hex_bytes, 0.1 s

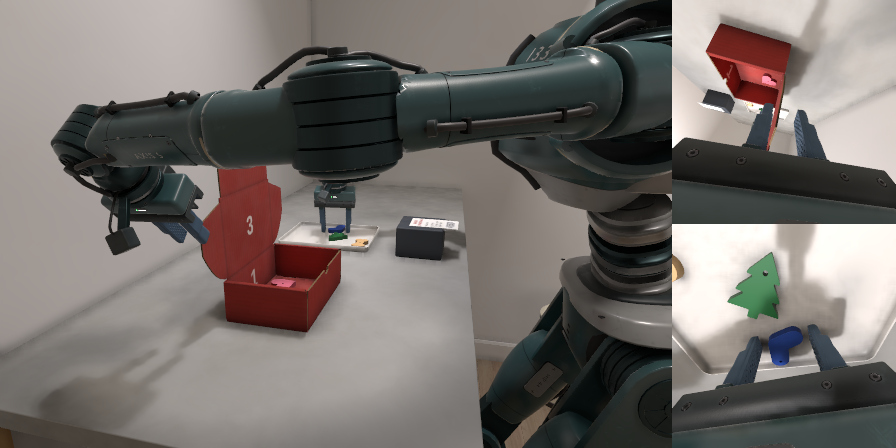R 0 344 1211, 2 98 20, -99 0 11, 59. L -214 187 623, 23 70 67, -96 5 27, 28. Base. Camera 362, 0 27 96, 100 0 0

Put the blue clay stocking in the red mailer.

8027FE7F88008008007AA800800800800800800BE8800800800
